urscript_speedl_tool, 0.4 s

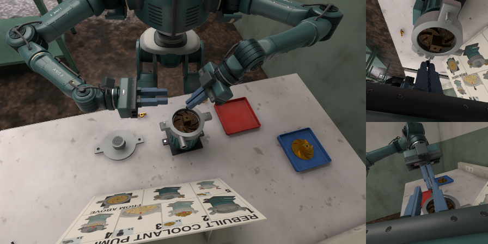R -22 467 351, 100 0 9, 9 -2 -100, 22. L 60 495 351, -62 77 -18, 28 0 -96, 3. Base. Camera 705, 6 86 50, 100 -7 0

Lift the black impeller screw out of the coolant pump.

speedl(in_tool([0.000, 0.000, 0.000, 0.00, 0.00, 0.00]), a=5) # right
rq_move(205) # right
speedl(in_tool([-0.035, -0.010, -0.006, 0.14, -0.78, 0.11]), a=5) # left
rq_move(255) # left
set_base([0.000, 0.000, 0.000])
